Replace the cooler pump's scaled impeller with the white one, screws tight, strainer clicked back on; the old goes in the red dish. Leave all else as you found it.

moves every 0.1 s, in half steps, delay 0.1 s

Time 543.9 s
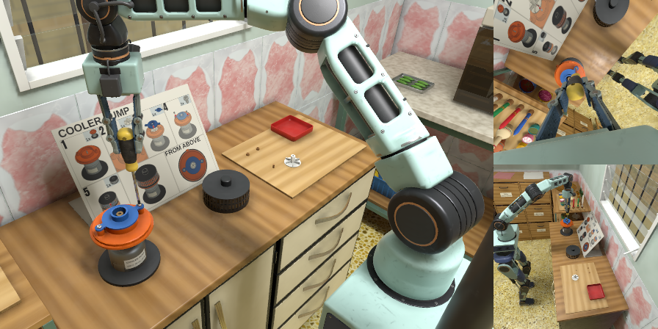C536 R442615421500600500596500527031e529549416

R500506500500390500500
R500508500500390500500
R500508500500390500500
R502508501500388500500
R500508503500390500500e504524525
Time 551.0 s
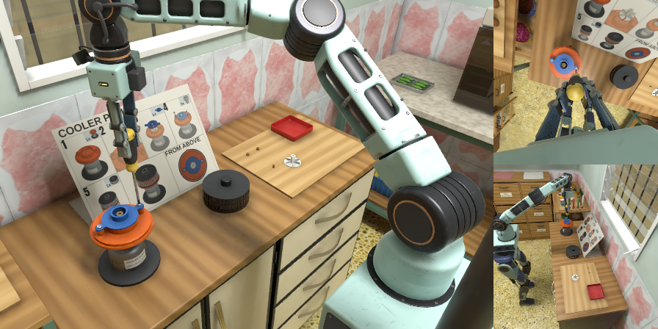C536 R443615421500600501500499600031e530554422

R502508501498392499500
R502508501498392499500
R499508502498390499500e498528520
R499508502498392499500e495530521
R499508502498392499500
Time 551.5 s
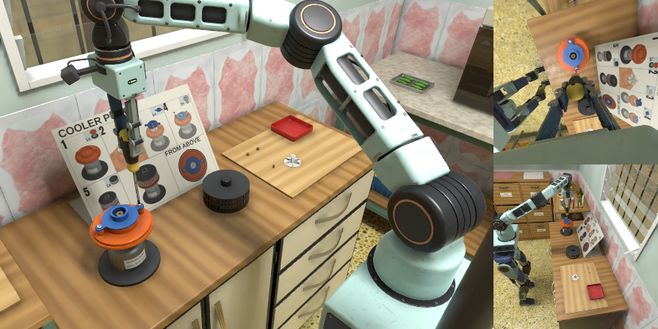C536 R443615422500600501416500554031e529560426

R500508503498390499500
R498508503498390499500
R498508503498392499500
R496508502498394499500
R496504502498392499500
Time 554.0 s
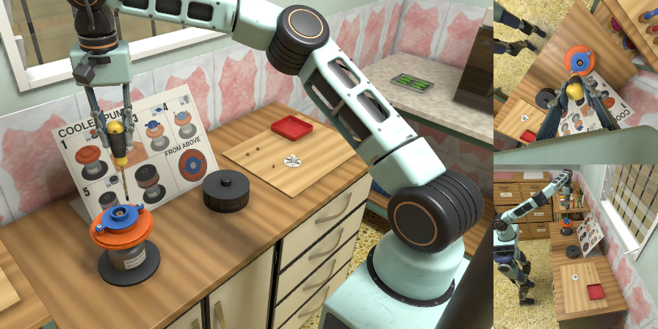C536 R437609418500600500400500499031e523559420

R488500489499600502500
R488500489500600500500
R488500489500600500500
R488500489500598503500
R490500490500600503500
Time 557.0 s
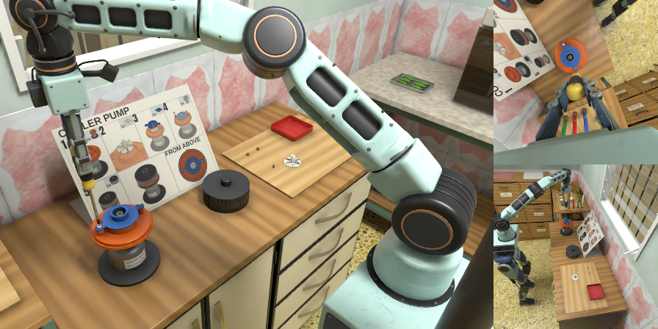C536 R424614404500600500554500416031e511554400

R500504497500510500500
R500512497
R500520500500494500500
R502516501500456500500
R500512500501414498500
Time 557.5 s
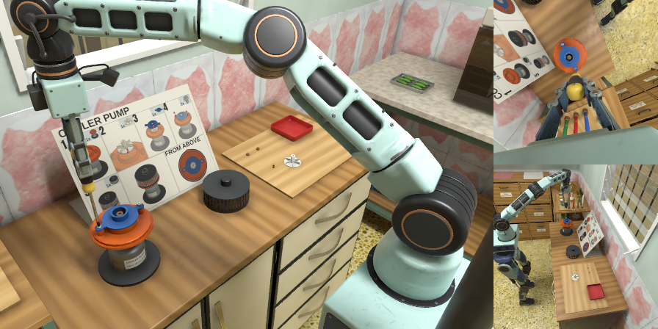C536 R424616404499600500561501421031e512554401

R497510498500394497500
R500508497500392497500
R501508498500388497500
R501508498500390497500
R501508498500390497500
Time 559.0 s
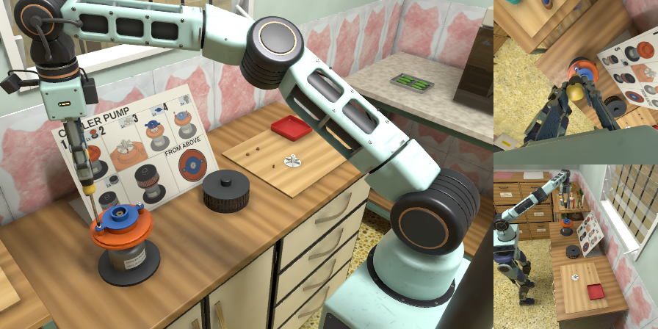C536 R425616404500600500447499585031e512562409

R499508502500390497500
R499508502500390497500
R499508502498392499500
R499508502498390499500
R499508502498390499500
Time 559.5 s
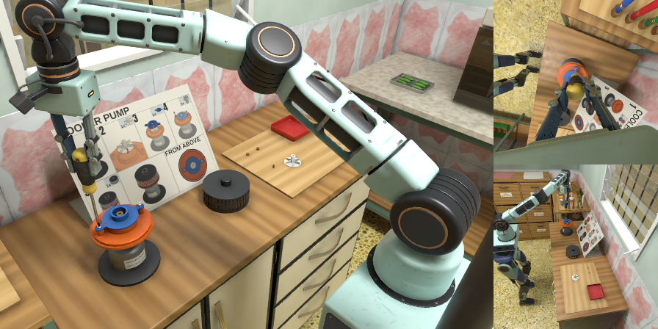C536 R425616404500600501400500499031e511565410

R496506502500392497500
R496504502500396497500
R497504500498436499500
hold
hold
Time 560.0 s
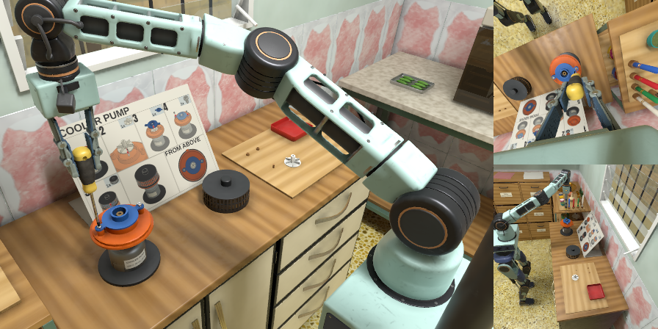C536 R425616405500600500423500436031e510567411

hold
R498498496
R497492498498506499500
R498490496499544502500
R502494497499586502500
R503498500499604502500
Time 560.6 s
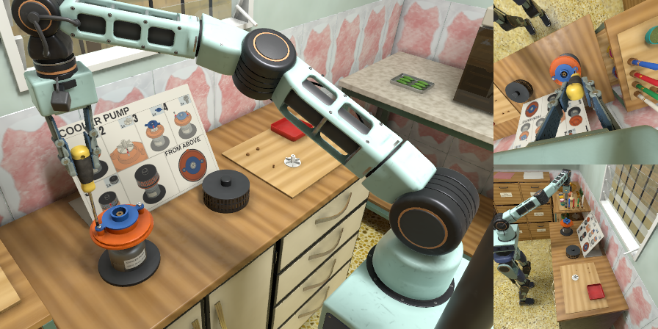C536 R424615404500600500411500455031e510565410

R501500498499608502500
R501500498500608500500
R501498498500606500500
R500500497499606502500
R500500497500606503500e503494500
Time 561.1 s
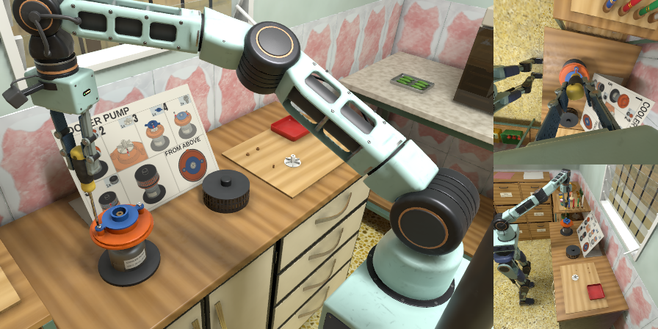C536 R425615404500600500415500552031e511563408

R501500498500608500500
R501500498500610500500
R498498499499608502500
R498498499500610503500
R497500500499608502500
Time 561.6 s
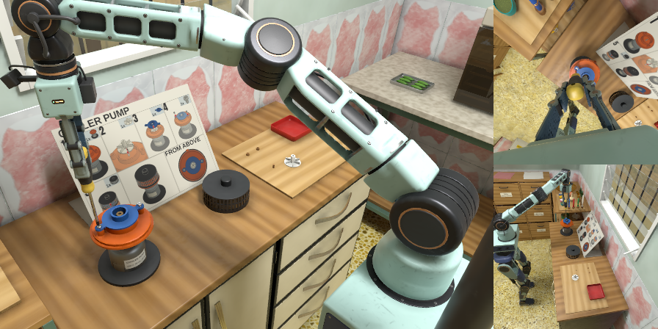C536 R424615403500600500499500600031e511560407

R498500499500608500500
R499500502500608500500
R499500502500610500500
R499500502499608502500
R497498500500608503500
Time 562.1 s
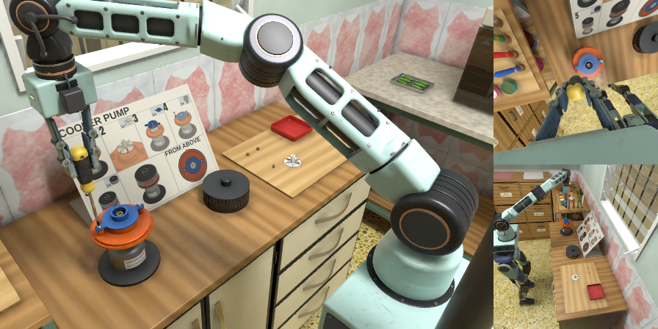C536 R424615403500600500585500553031e511558404

R500498500502608501500
R500500500500606500500
R499500502499606502500
R499498504499608502500
R502498504499610502500
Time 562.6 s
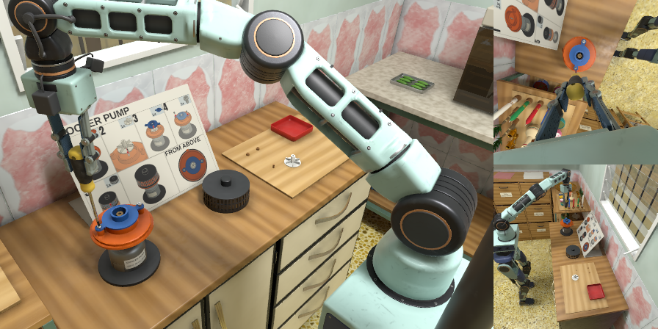C536 R424615404500600500590500456031e511556401

R502500501499602502500
R502500501500564500500
R500500500500524500500
R500500500
hold
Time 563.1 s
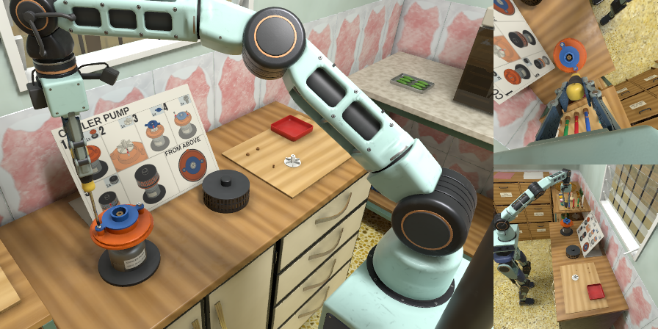C536 R424615404500600500550500413031e511555400

hold
hold
R502508501
R502516501500492500500
R500512500500456500500
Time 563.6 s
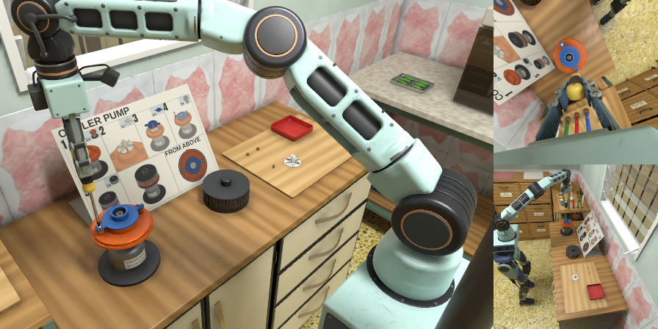C536 R424616404499600500552501415031e512554400

R500510497500414497500
R498510499501396496500
R500508497500390497500
R501508498500392497500
R501508498500390497500
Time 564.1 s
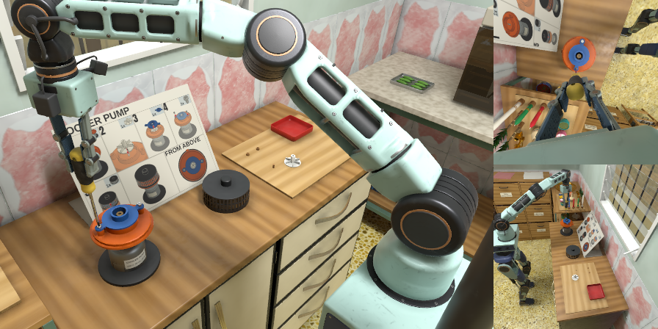C536 R424616404499600500599501489031e512556403

R501508498500392497500
R501508498500392497500
R502508501500390497500
R502508501500388497500
R502508501500390497500
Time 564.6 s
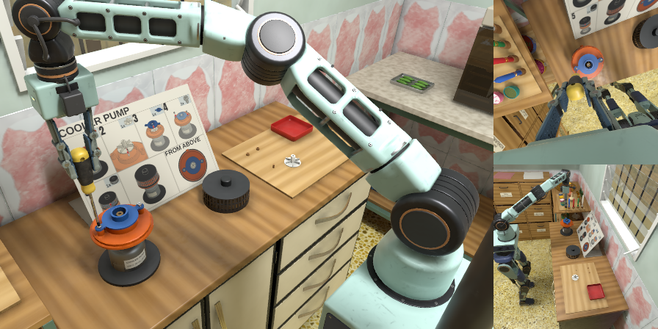C536 R424616403500600500561500579031e512559406

R500508500500392497500
R502508501500390497500
R502508501498390499500
R500508503498390499500
R499508502500390497500
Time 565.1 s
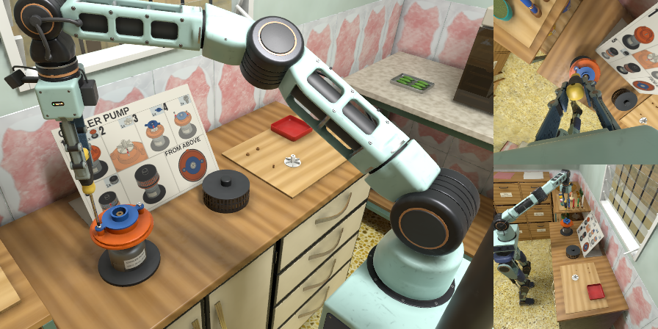C536 R425616404500600500466500594031e511562408

R499508502501390498500
R499508502500392500500
R498508503498392499500
R496508502500390497500
R497508500501388498500
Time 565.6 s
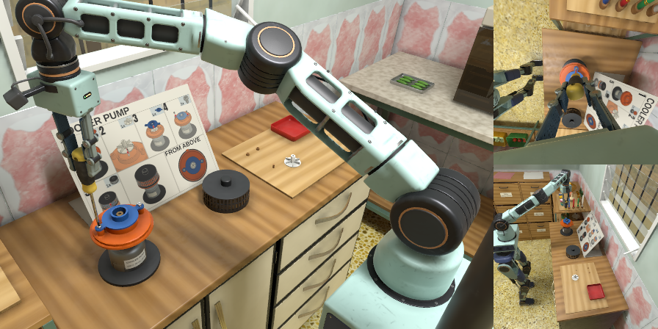C536 R425616404500600501402500520031e510565410

R497508500498392499500
R496506502498390499500
R496504502498396499500
R497504500498436499500
R498504499498476499500
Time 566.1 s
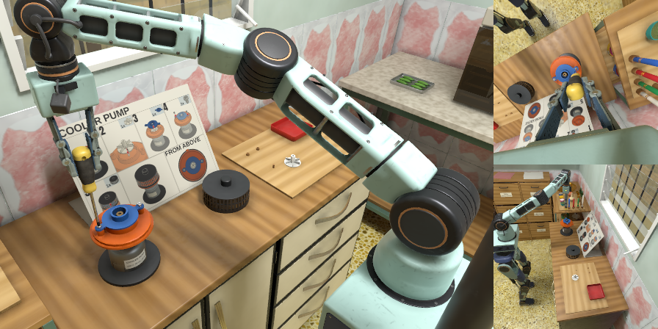C536 R424616405500600500422500437031e509567410

hold
hold
R500498500
R500490500499506502500
R501490498499544502500
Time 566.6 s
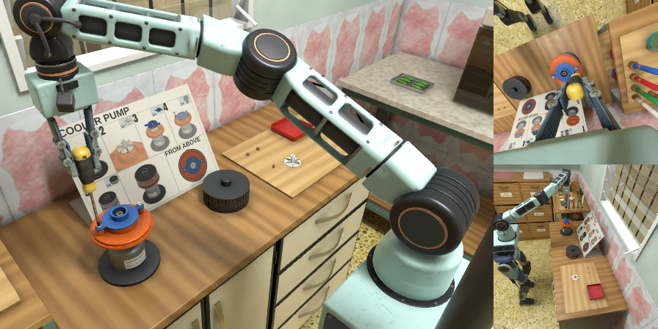C536 R424615405500600500422500437031e510567410

R502494497499586502500
R501500498499606502500
R501500498500608500500e503496500
R501500498500606500500
R501500498499608502500
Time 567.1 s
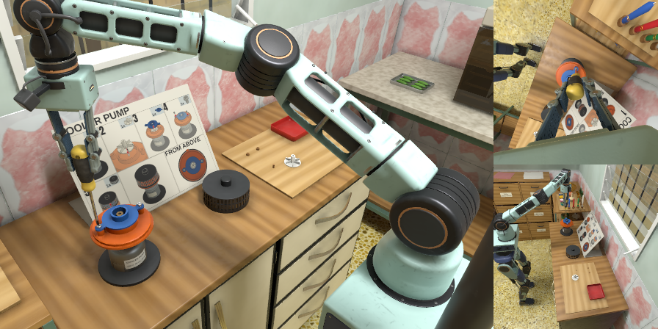C536 R425614404500600500403500523031e510565409

R501500498499610502500
R501498498499608502500
R498498499500608500500
R500500497500610500500
R500500497500608503500
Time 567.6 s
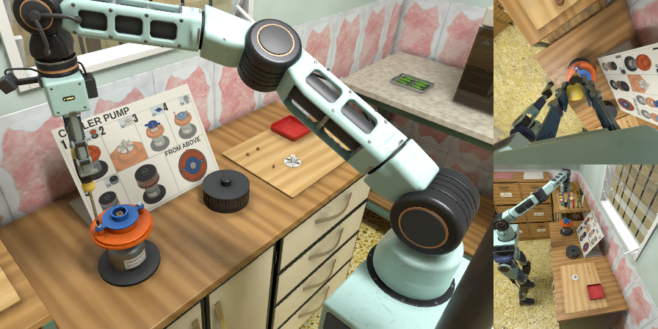C536 R425614404500600500469500595031e511562408

R498498499500608503500
R497498500499608502500
R498500499500608500500
R500500500500608500500
R500498500499610502500
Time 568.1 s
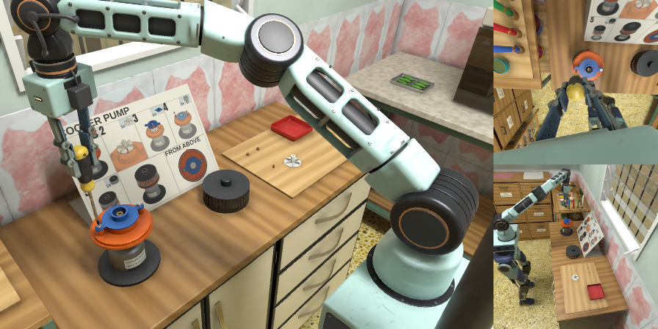C536 R424614403500600500565500576031e511559405

R497500500499608502500
R499500502500608500500
R499500502500608500500
R499498502499608502500
R500498503499608502500
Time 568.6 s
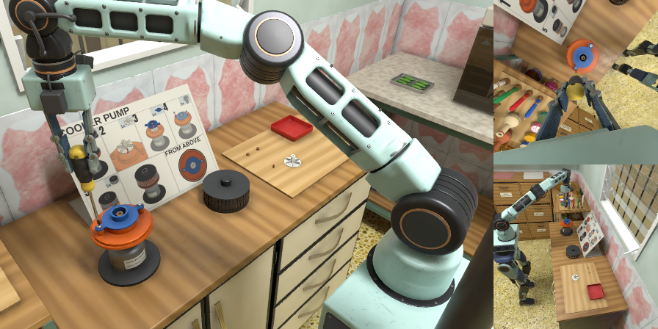C536 R424614404500600500599500486031e511557402

R500498503500610500500
R500500503500606500500
R502500501502602501500
R502500501500562500500
R500498500499524502500
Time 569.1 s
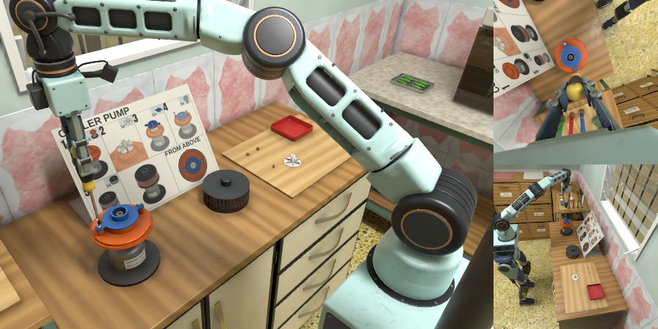C536 R424614404500600500552500414031e511555400

hold
hold
R498500499
hold
R497508500
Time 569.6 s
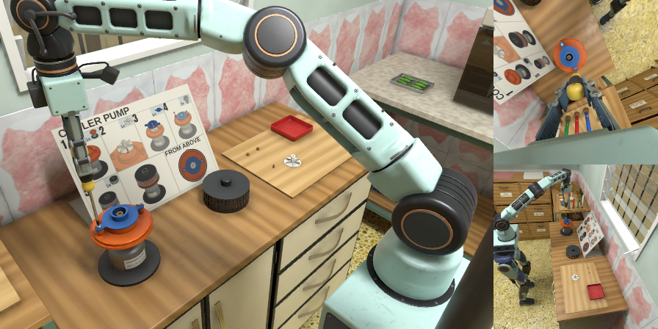C536 R424615404500600500550500413031e511555400

R500514500500492500500
R500512500501456498500
R500510497500414500500
R498508499500394497500
R498508499500392497500
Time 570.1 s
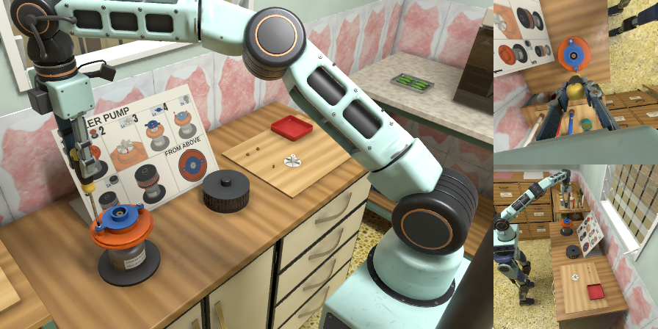C536 R424616404500600500587500451031e511556402

R498508499500392497500
R501508498500390500500
R500508500498392499500
R500508500498390499500
R498508499501390498500
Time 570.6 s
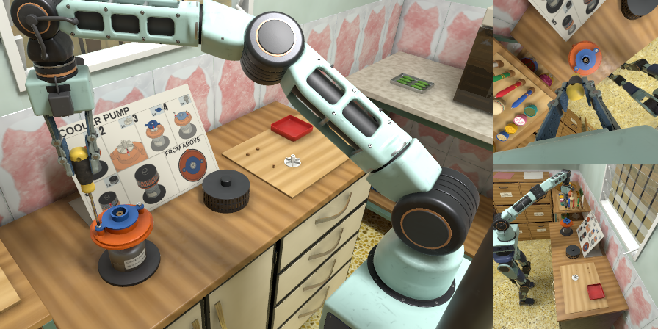C536 R424616404500600500588500547031e511559404

R500508500500390500500
R499508502498390499500
R499508502498388499500
R500508500500392500500
R500508500500390500500
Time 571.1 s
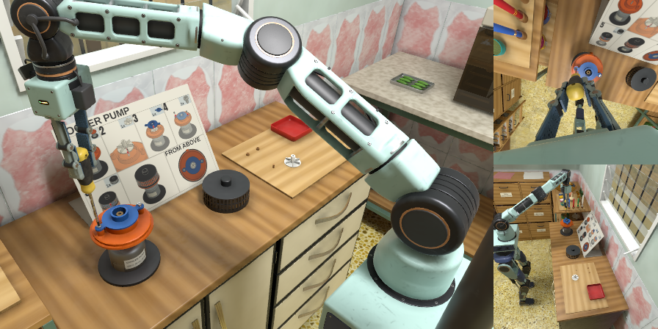C536 R424616403500600500506500600031e511561407

R499508502500390500500
R498508503498388499500
R498508503498390499500
R496508502500390500500
R496508502500392500500
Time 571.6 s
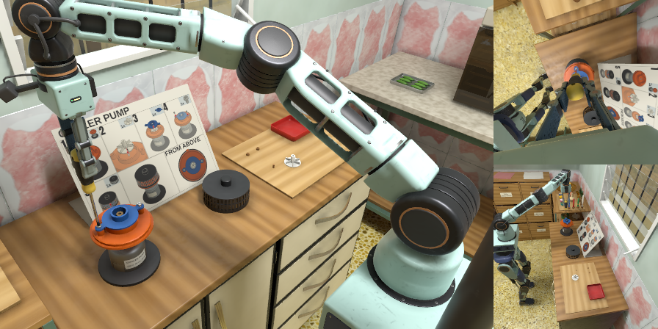C536 R425615404501600501418500558031e510563408

R496508502498390499500
R496508502498390499500
R496508502499388502500
R494506501499390502500
R494504501498398499500
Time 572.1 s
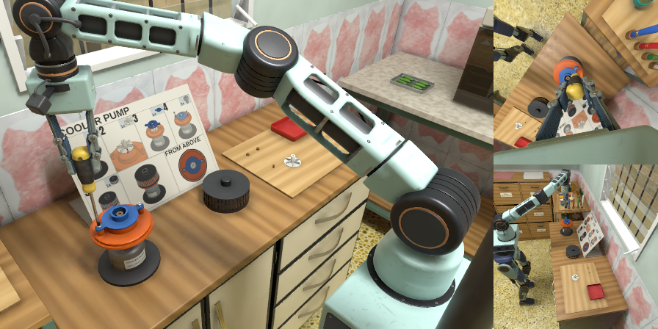C536 R425615405500600500408500461031e509566410

R494504498500434500500
R497504498499474502500
hold
hold
R498498499
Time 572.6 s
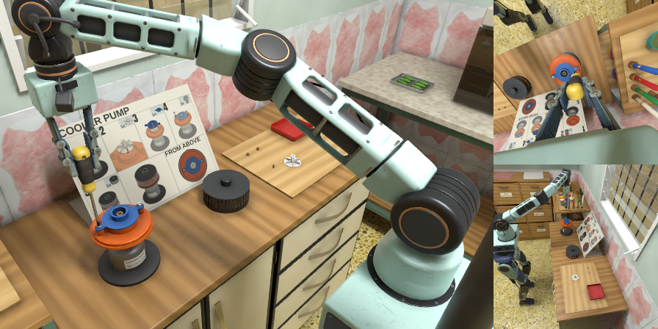C536 R424615405501600500423501436031e509567409

R498492499499506502500
R498490499499544502500e504500501
R501494498500586503500e505498503
R503500500499606502500
R503500500499606502500
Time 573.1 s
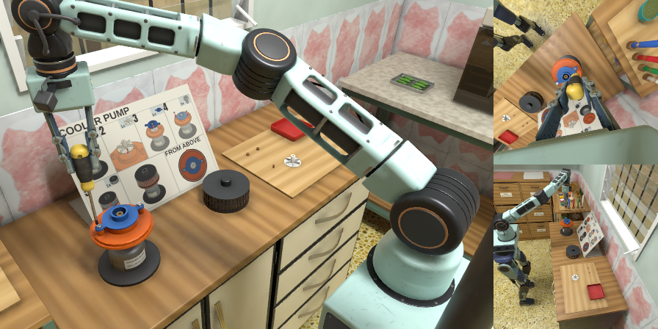C536 R424614404500600500401500484031e509566410

R501498498499608502500
R501498498500608500500
R500500497499608502500
R500500497499608502500
R501498498500608500500
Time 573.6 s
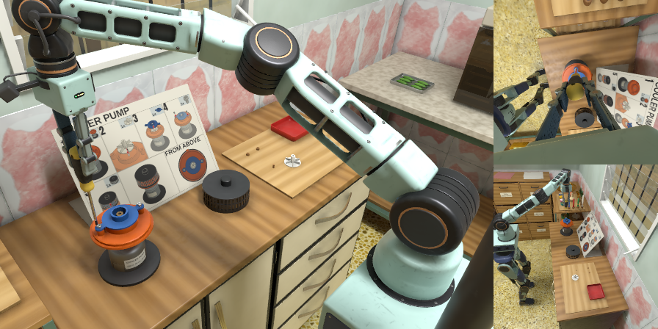C536 R424614404500600500434500575031e510563409

R500500497500608500500
R498500499502610501500
R500500500500608503500
R500498500499606502500
R497500500499606502500
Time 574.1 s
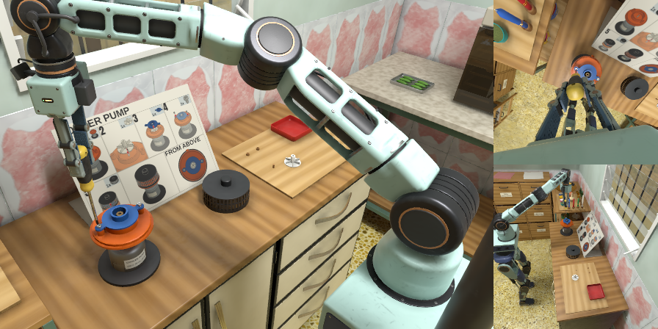C536 R424614404500600500529500596031e511561406

R498500499499608502500
R498498499500610500500
R499498502500608500500
R497500500499610502500
R500500500499608502500
